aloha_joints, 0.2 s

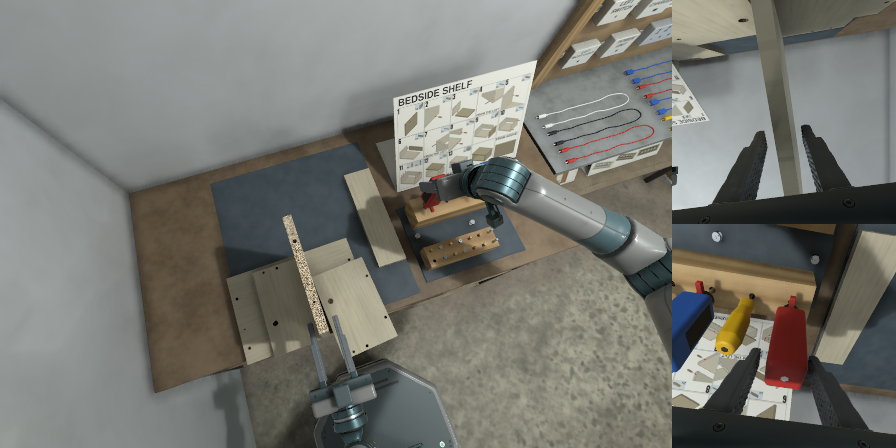R joints 46 43 -51 106 40 -84 48, 684 -279 1054, 47 0 -88, 0 100 0, 60. L joints -29 5 -28 122 88 25 -99, 446 97 1048, 100 -3 0, 3 100 0, 45. Torso joints 929. Base. Camera 394 89 1810, 33 -11 -94, -32 -95 0
[-0.510, 0.087, -0.489, 2.132, 1.542, 0.434, -1.720, 0.35, 0.799, 0.742, -0.899, 1.847, 0.700, -1.460, 0.841, 0.47, 0.929, 0.000, 0.000, 0.000]

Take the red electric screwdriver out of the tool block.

[-0.409, 0.028, -0.455, 2.078, 1.687, 0.441, -1.862, 0.35, 0.752, 0.731, -0.916, 1.809, 0.651, -1.395, 0.840, 0.47, 0.929, 0.000, 0.000, 0.000]
